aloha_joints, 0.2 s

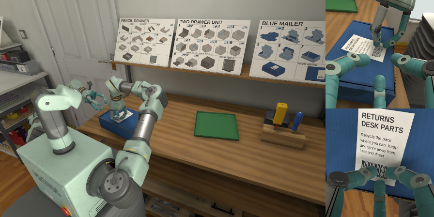R joints 111 -10 -96 79 -100 83 6, 450 213 106, 14 24 -96, -49 -83 -28, 16, tips 0 -13 147, 11 12 148, -15 9 148. L joints 48 67 -29 82 -74 112 -158, 449 340 148, 2 -95 -31, -76 -21 61, 35, tips 0 26 146, 21 -13 146, -22 -12 147. Torso joints 205. Base. Camera -180 -534 738, 70 48 -53, 54 -84 -4
[0.838, 1.174, -0.501, 1.425, -1.289, 1.955, -2.763, 0.24, 0.000, 0.026, 0.146, 0.021, -0.013, 0.146, -0.022, -0.012, 0.147, 1.932, -0.180, -1.683, 1.385, -1.745, 1.448, 0.100, 0.11, 0.000, -0.013, 0.147, 0.011, 0.012, 0.148, -0.015, 0.009, 0.148, 0.205, 0.000, 0.000, 0.000]

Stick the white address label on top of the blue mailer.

[0.919, 1.178, -0.519, 1.375, -1.322, 2.038, -2.774, 0.35, 0.000, 0.033, 0.146, 0.028, -0.016, 0.146, -0.028, -0.016, 0.147, 1.921, -0.266, -1.703, 1.070, -1.685, 1.509, -0.159, 0.09, 0.000, -0.013, 0.146, 0.012, 0.009, 0.147, -0.012, 0.007, 0.147, 0.205, 0.000, 0.000, 0.000]
